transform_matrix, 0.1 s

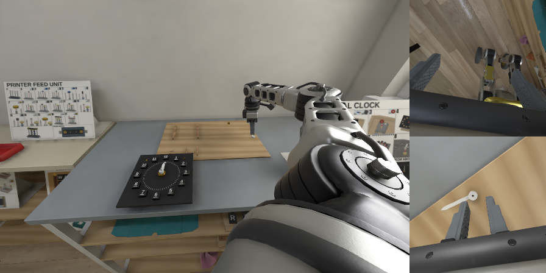R 308 -681 54, -19 -6 -98, -39 92 2, 26. L 360 279 318, 0 0 -100, 0 -100 0, 110. Base. Head -49 34. Camera 98 -67 428, 54 -62 -57, -75 -66 0
right matrix: -0.900 -0.392 -0.188 0.308 -0.388 0.920 -0.061 -0.681 0.197 0.018 -0.980 0.054; gripper: 0.026
left matrix: 1.000 0.000 0.000 0.360 0.000 -1.000 0.001 0.279 0.000 -0.001 -1.000 0.318; gripper: 0.110
base: 0.000 0.000 0.000
head: -0.851 0.601

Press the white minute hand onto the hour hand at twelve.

right matrix: -0.916 -0.352 -0.192 0.307 -0.343 0.936 -0.076 -0.690 0.207 -0.004 -0.978 0.046
left matrix: 1.000 0.001 0.000 0.360 0.001 -1.000 0.001 0.279 0.000 -0.001 -1.000 0.317
